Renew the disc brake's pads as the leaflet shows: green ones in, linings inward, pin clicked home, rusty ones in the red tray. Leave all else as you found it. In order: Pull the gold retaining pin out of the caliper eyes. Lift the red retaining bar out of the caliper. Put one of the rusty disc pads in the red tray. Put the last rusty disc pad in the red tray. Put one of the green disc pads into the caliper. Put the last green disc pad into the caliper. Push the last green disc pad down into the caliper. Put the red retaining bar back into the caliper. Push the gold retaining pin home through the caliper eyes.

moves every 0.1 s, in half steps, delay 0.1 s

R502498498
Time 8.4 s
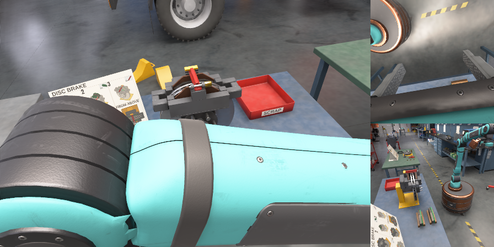C542 R477590269500600500401500484110

B503503500
B512509500
B523518500
B533527500
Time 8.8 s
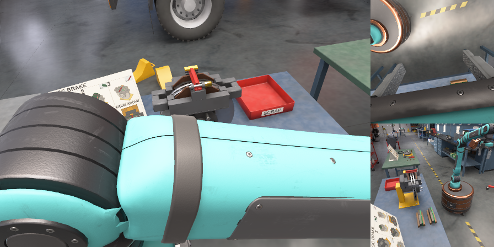C542 R473590273500600500401500484110

B541534500
B546538500
B547538500
B545536500
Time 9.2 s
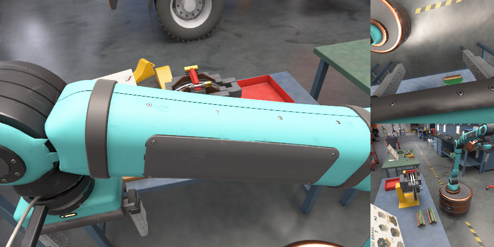C542 R455590289500600500401500484110

B540532500
B532526500
B521517500
B509508500
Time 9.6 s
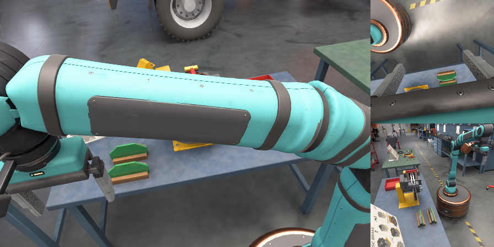C542 R441590301500600500401500484110

hold
hold
hold
hold
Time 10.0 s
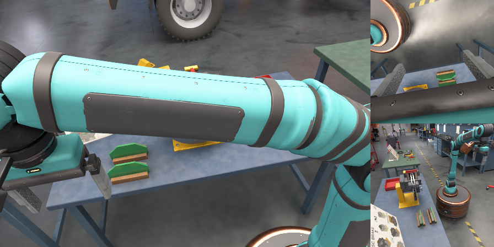C542 R441590301500600500401500484110

hold
hold
R513500515500494500500
R522504536500486500460
R539506568500476500460
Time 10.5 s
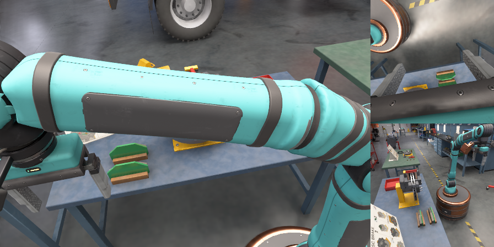C542 R442591304500600500402500481098

R553508594502468500460
R565512617502460500462
R571516632502456502500
R576518640500452502500
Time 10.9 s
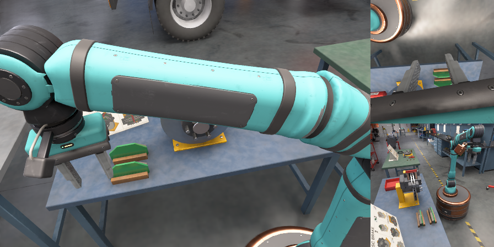C542 R450592318500600500407500464038

R580518645500450500500
R580518647502450500500
R580518647502450500500
R582518647502450500500
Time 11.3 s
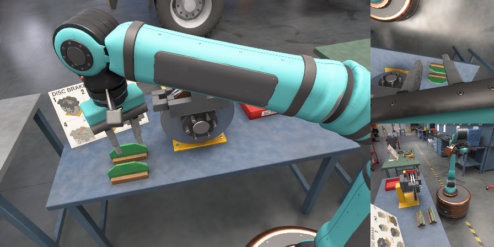C542 R462596342500600499420499440038

R582518647502448500500
R582516649504448500500
R580518649504448500500
R582516649502450500500
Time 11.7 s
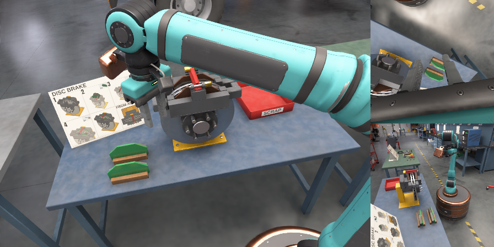C542 R474599366500600499441499419038

R582518647502450500500
R582518647502450500500
R582518647502450500500
R580518649502450498500
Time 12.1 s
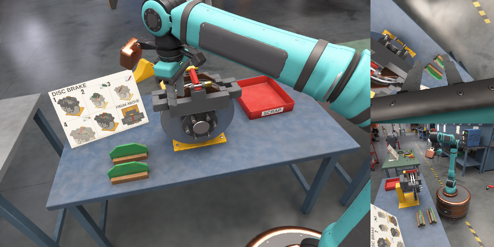C542 R487602390499600499466499406038

R580518649502450498500
R580518647502450498500
R576516640502452500500
R566514619502458500500
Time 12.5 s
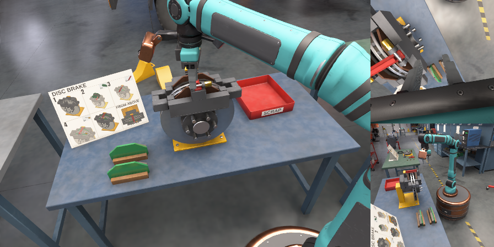C542 R499606414500600499494499400038

R553510596502466500500
R539508570502476498500
R529504551502482498500
R519502530
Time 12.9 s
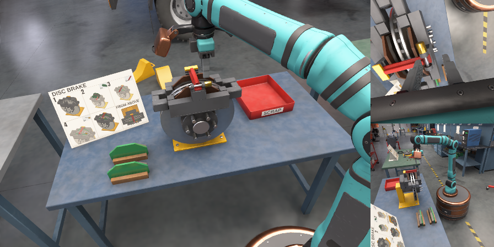C542 R507608430499600499513499401038

R511500515
hold
hold
hold
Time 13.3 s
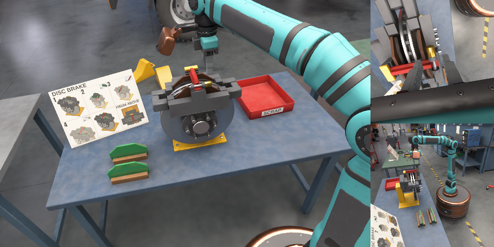C542 R509608433500600500516500401038

hold
hold
hold
R504496496
R504494496
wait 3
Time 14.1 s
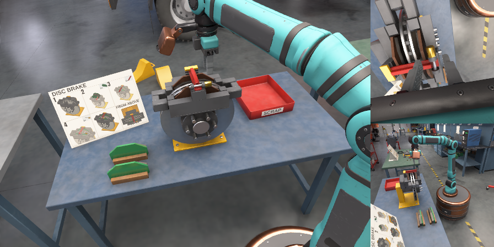C542 R509608433500600500516500401038

R502522500
R502546502
R502566504
R502568504
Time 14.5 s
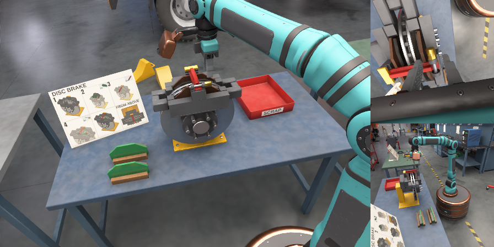C542 R509614434500600500516500401038

R502564502
R502556500
R502538498
hold
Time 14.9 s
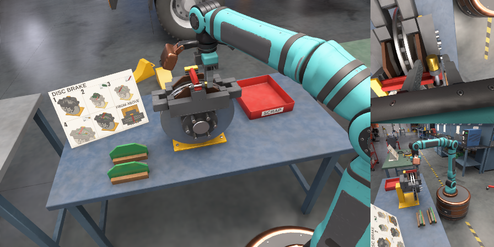C542 R509624434500600500516500401038

hold
hold
R502496498500500500462
hold
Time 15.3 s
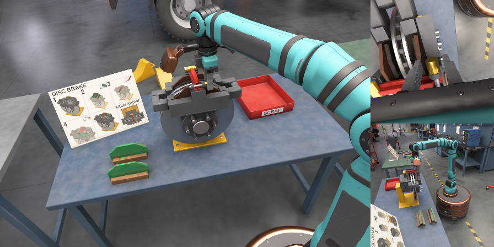C542 R509624434500600500516500401026

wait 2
R504498498
R516498500
R532498503
R546498505
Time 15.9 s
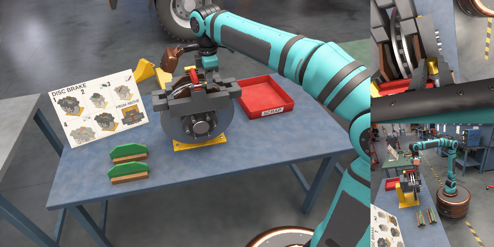C542 R509625434500600500516500401021

R556496506
R558496506
R554496505
R542496504
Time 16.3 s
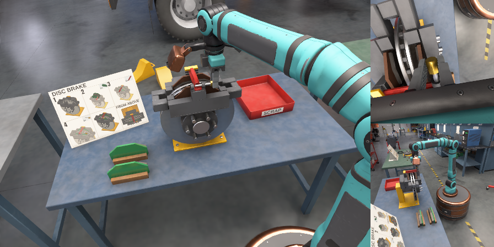C542 R516625435500600500516500401021

hold
hold
hold
hold
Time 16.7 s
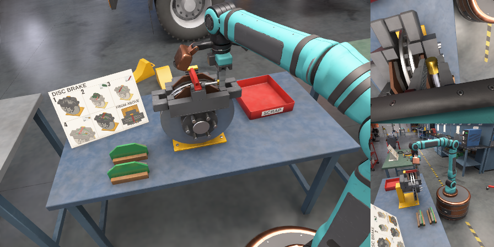C542 R520624436500600500516500401021

R502498498500500500515
hold
hold
hold
